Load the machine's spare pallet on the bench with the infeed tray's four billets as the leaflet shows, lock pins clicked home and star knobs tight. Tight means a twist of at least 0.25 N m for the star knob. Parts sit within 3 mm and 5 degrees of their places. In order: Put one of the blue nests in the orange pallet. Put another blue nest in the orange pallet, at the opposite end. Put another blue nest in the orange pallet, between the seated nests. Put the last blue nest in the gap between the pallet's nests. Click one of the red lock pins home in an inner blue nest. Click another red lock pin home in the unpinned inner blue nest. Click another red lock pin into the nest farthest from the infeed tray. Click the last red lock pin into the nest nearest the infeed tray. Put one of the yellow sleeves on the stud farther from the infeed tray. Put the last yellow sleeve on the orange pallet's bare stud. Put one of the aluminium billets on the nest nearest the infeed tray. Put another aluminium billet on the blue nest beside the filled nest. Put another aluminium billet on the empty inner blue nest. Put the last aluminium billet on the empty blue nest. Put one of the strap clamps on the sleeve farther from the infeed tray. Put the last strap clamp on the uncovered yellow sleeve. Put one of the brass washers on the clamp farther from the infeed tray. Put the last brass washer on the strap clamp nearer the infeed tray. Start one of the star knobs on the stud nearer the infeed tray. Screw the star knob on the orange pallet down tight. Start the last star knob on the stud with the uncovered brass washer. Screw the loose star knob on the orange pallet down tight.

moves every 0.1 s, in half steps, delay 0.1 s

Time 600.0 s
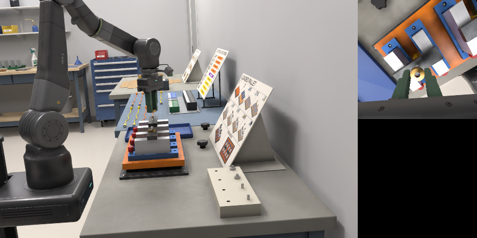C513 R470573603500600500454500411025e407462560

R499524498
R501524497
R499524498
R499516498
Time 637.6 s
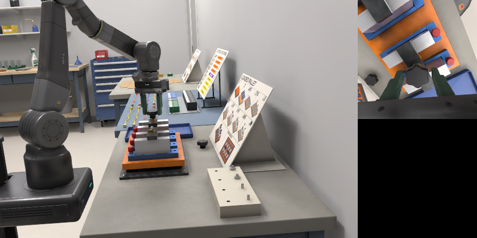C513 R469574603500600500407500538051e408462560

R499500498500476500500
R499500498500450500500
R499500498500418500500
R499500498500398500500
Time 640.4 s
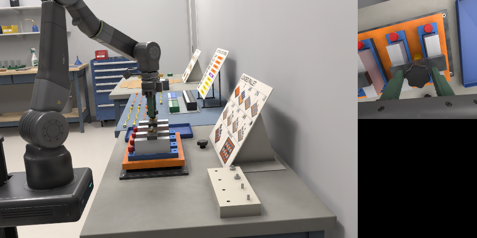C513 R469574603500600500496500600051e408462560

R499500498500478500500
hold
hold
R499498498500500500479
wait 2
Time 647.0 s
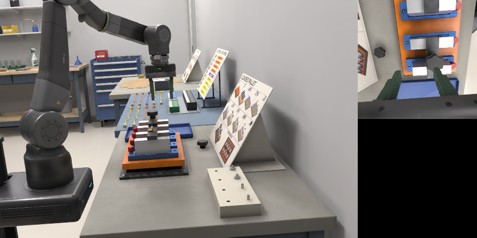C513 R482560603500600500402500480058e411462560

R539508500500434500500
R542514501500436500500
R542518501500436500500
R539524500500434500500
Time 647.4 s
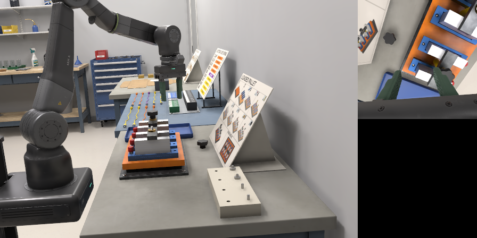C513 R491562604500600500423500437058e418465564

R539530500502434499500
R539536500502434499500
R539542500500434500500
R539548500500436500500
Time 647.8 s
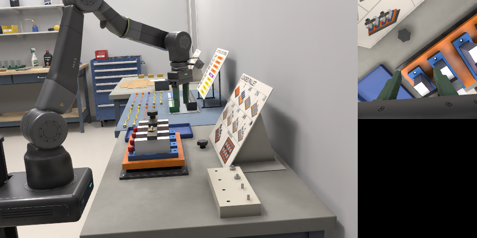C513 R500569604499600500462500408058e427469568

R540554502500436500500
R539560500499434498500
R539568500501440497500
R539574500502450499500
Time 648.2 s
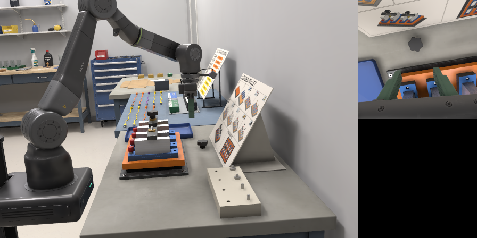C513 R509582605499600499509499400058e438476574

R534568499500466500500
R525552499
R513528499
R503510498502500499500
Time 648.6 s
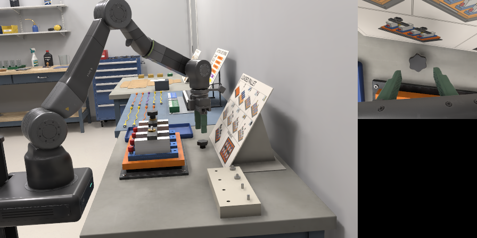C513 R516595605499600499529500404058e446483578

hold
hold
hold
R496518498499502498500
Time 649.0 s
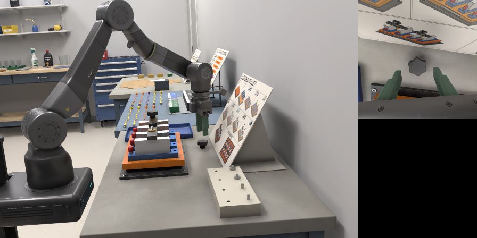C513 R516596605499600500529500404058e446483578

R498536497499504498500
R498544497
R498538497
R496530498
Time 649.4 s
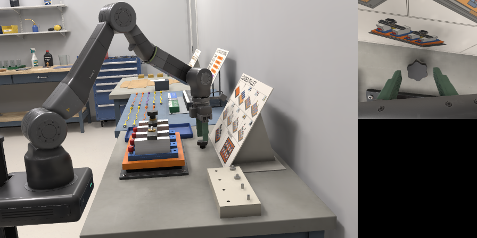C513 R516603605500600499527499404058e449486580

R497522499
R499512498
hold
hold
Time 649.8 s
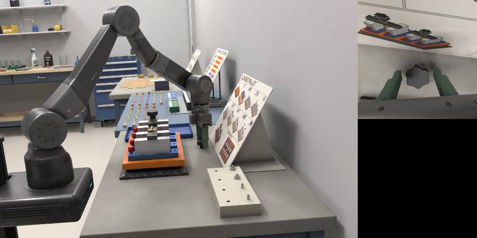C513 R516607605500600499527499404058e450487581

R499498498500500500472
hold
hold
hold
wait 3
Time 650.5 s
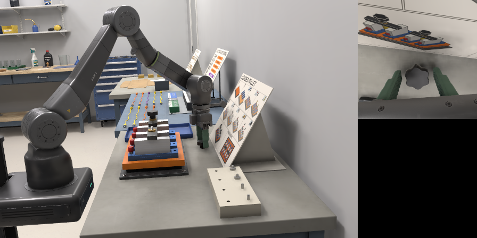C513 R516607605500600499527499404042e451487581

hold
hold
hold
R494478494
R488458486502498499500
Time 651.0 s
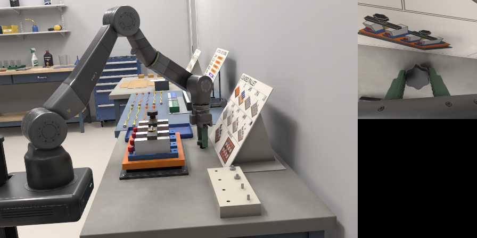C513 R516606604500600499527499404041e450487580

R476436475502486499500
R467422466500472500500
R462420462498454501500
R463428464498440501500
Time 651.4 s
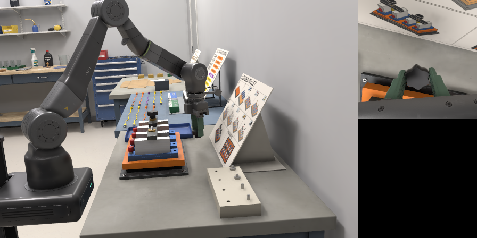C513 R509591598501600500546500411041e440477573

R466432464500434500500
R466432464500434500500
R465432463498434501500
R466434464498432501500
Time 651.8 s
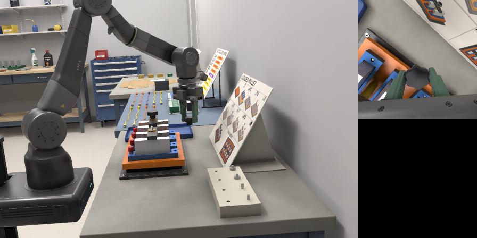C513 R502577591501600500582499443041e428469564

R466436464500432500500
R466438464500434500500
R466442464498434501500
R466448464498432501500
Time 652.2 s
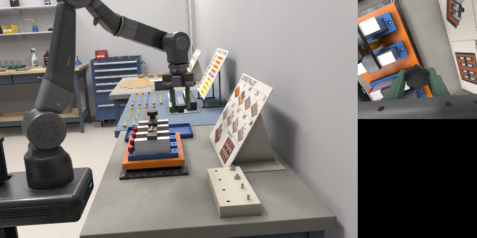C513 R495564584501600500599499490041e417463556

R466456464500432500500
R467462466500434500500
R467468466498434501500
R467474466498434501500
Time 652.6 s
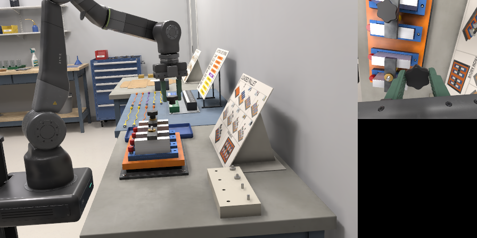C513 R488556577501600500592500539041e407460550

R466484464500432500500
R466490464500432500500
R466498464500434500500
R467506466498434501500
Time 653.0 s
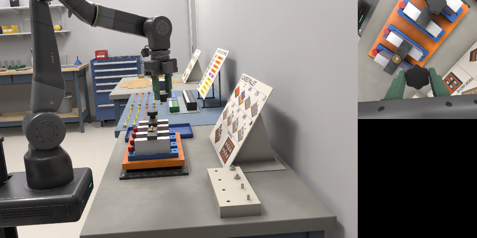C513 R481554569501600500562500578041e399459545

R465518463498438501500
R465526463500448500500
R468530468500468500500
R474528476500486500500
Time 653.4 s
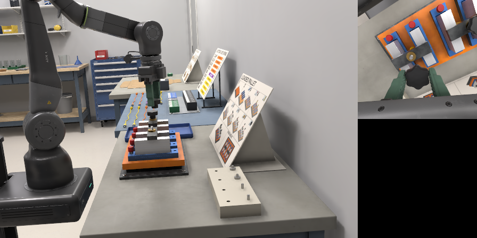C513 R473559562500600500530500595041e393458542

R487516485
hold
hold
hold
hold
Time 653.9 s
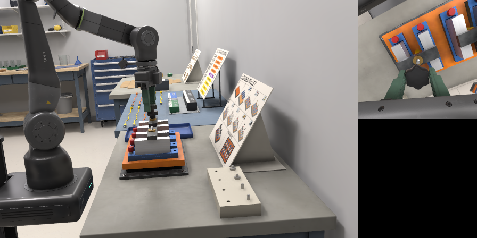C513 R472561560500600500528500596041e392458541

R500500500
R501500502500498500500
hold
R500500500500500500500
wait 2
R498518501
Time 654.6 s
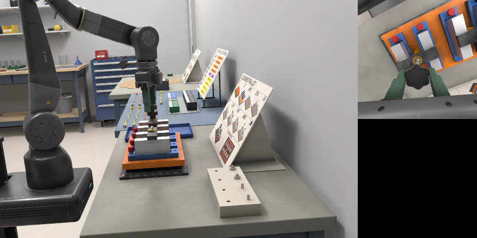C513 R472561560500600500528500596041e393458541

R498534501
R500538500
R500534500
R499528498
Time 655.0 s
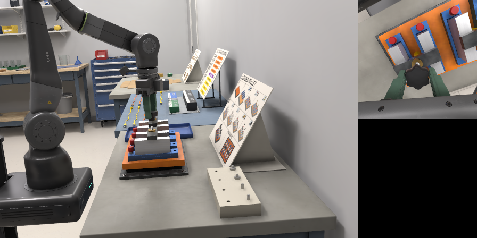C513 R472569561500600500528500596041e397458543

R499524498
R499520498
R500518500
hold
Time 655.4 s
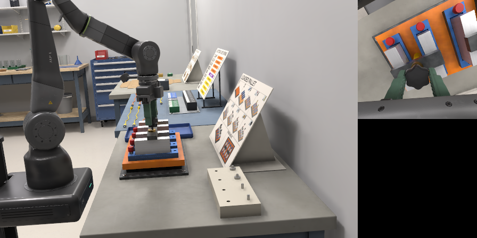C513 R472573561500600500528500596041e400459545

R500504500
hold
hold
R502500499500544500500
R502500499500590500500
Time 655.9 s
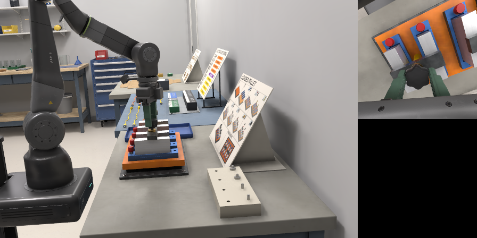C513 R472574561500600500539500592041e400459545

R502500499499608498500
R502500499499610498500
R502500499502610499500
R501500497502608499500
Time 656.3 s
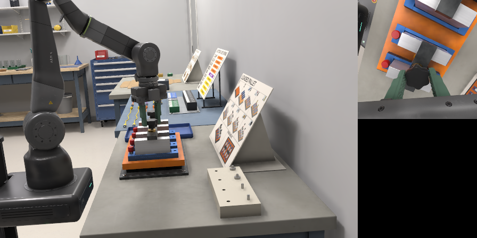C513 R472574561500600500593500536041e400459545

R499500498500608500500
R499500498499608498500
R499500498499608498500
R499500498500610500500
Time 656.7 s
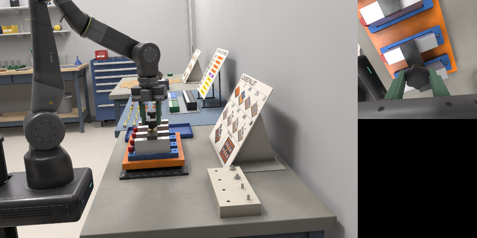C513 R472574561500600500591500458041e400459545

R499500498500610500500
R499500498499608498500
R497500499500608500500
R497500499500610500500
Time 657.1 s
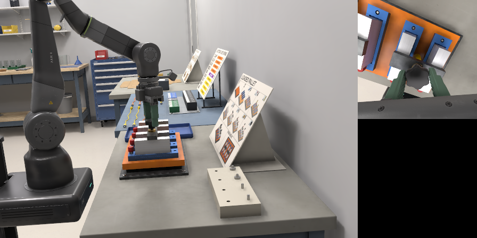C513 R472574561500600500533500406041e400459545

R497500499500610500500
R497498499500608500500
R497498499500608500500
R497498499500608500500
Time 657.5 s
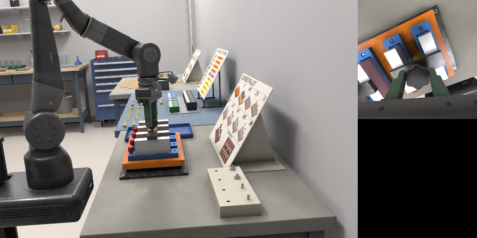C513 R472574560500600500455500411041e400459545

R498498501500610500500
R498498501500610500500
R498498501500608500500
R498498501500608500500
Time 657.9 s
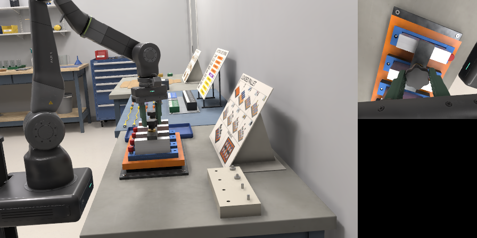C513 R472574560500600500404500471041e400459545

R498498501500610500500
R499498503500610500500
R499498503500608500500
R499498503500600500500
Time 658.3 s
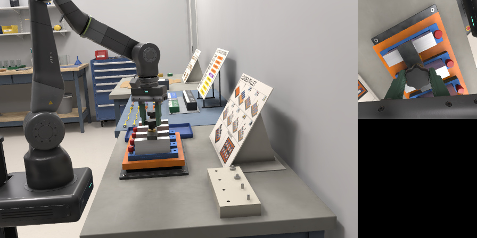C513 R472574560500600500413500549041e400459545

R501498502500564500500
R501498502500524500500
hold
hold
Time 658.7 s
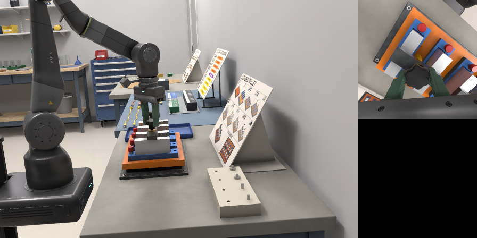C513 R472574560500600500430500572041e400459545

R501498502500500500515
R501498502500500500510
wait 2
R500500500500496500500
R499500498500484500500
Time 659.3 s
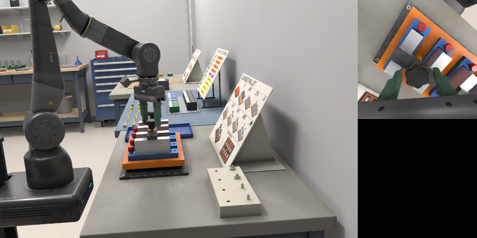C513 R472574561500600500430500571051e400459545

R499500498500466500500
R499500498500434500500
R500500500500406500500
R500500500500392500500
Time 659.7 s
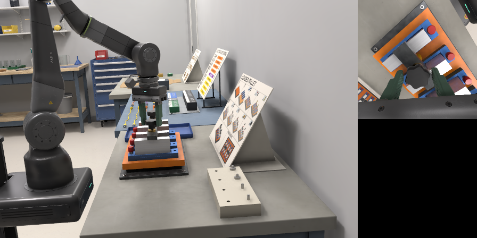C513 R472574561500600500406500533051e400459545

R500500500500390500500
R497500499500390500500
R497500499500390500500
R500498500500390500500
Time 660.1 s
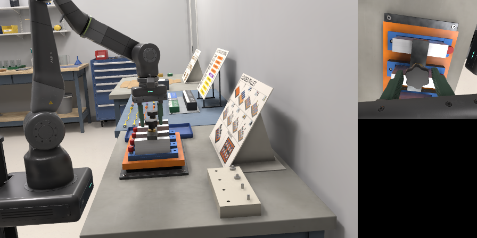C513 R472574561500600500411500454051e400459545

R500498500500390500500
R499500498500390500500
R499500498500390500500
R500500500498390501500
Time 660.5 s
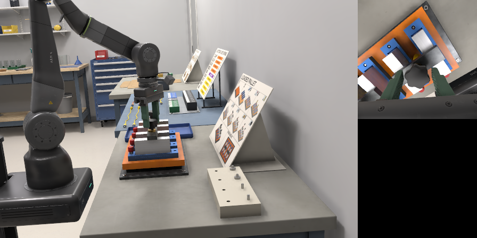C513 R472574561500600500472500404051e400459545

R500500500498390501500
R500500500500390500500
R499498498500390500500
R499498498500390500500
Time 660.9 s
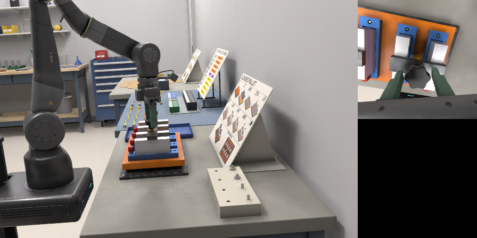C513 R472574561500600500551500414051e400459545

R500500500500390500500
R500500500500390500500
R499500498500390500500
R499500498500390500500
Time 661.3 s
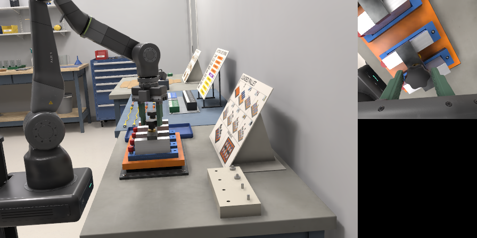C513 R472574561500600500598500478051e400459545

R500500500500390500500
R498498501500390500500
R498498501500390500500
R499500498499390498500
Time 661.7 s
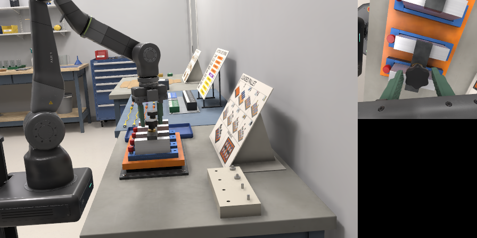C513 R472574561500600500583500556051e400459545

R499500498499394498500
R499500498500412500500
R500498500500436500500
R500500500500466500500
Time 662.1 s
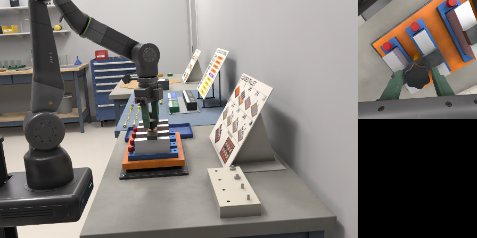C513 R472574561500600500532500595051e400459545

R500500500500488500500
hold
R499498498500500500479
hold
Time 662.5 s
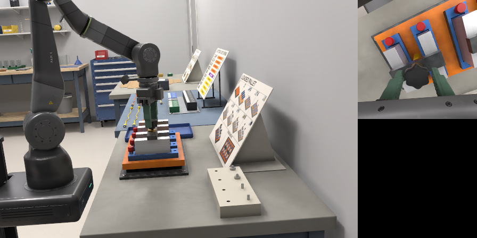C513 R472574561500600500527500596051e400459545

hold
R500500500
hold
hold
R500500500500508500500
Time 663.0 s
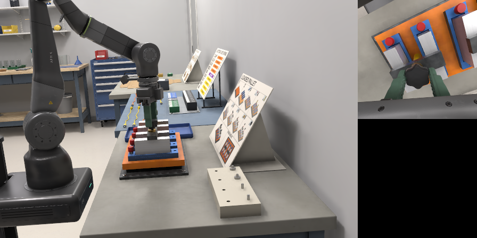C513 R472574561500600500527500596041e400459545

R500500500500546500500
R500500500500586500500
R500500500500604500500
R500500500500608500500
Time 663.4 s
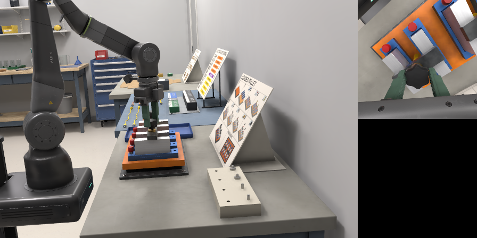C513 R472574561500600500564500577041e400459545

R500500500502610499500
R500500500502610499500
R500500500500608500500
R500500500500608500500
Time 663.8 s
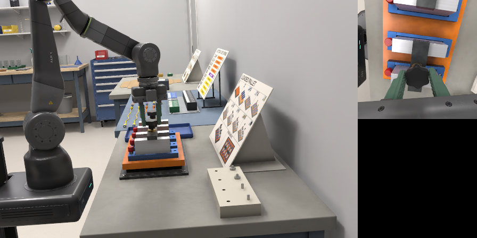C513 R472574561500600500600500507041e400459545

R500500500502608499500
R500500500500610500500
R499500498500610500500
R499500498499608498500
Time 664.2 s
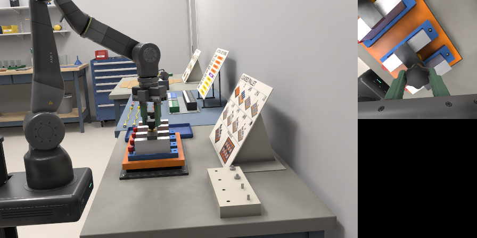C513 R472574561500600500574500433041e400459545

R500500500499608498500
R500500500499610498500
R500498500499610498500
R500498500499608498500
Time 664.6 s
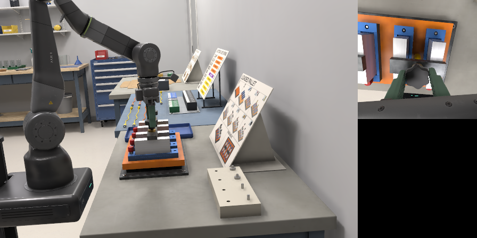C513 R472574561500600500503500400041e400459545

R500498500499608498500
R500498500500608500500
R500498500500610500500
R500498500500610500500
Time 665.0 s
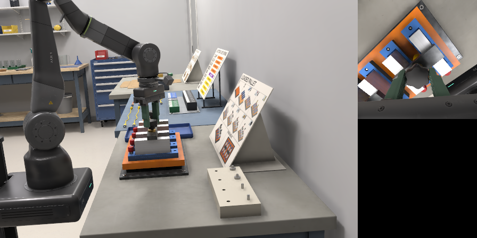C513 R472574561500600500430500428041e400459545

R500498500500608500500
R500498500499608498500
R500498500500610500500
R500498500500610500500
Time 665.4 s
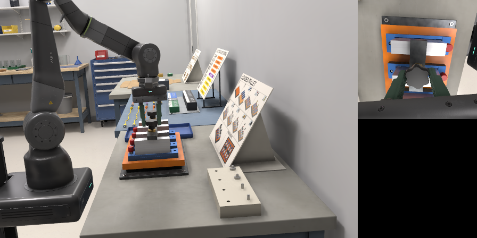C513 R472574561500600500400500500041e401459545

R500498500499608498500
R500498500500602500500
R500498500500564500500
R500498500499524498500
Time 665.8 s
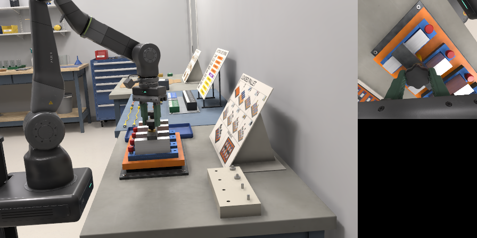C513 R472574561500600500427500569041e401459545

hold
hold
R500498500500500500514
R500498500500500500510
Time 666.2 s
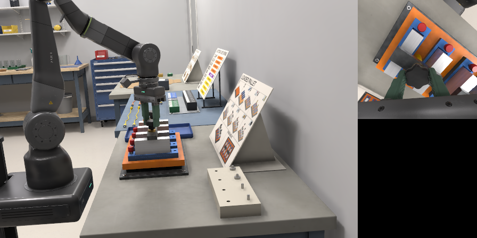C513 R472574561500600500430500572041e401459545

hold
hold
R499500498500496500500
R499500498500484500500
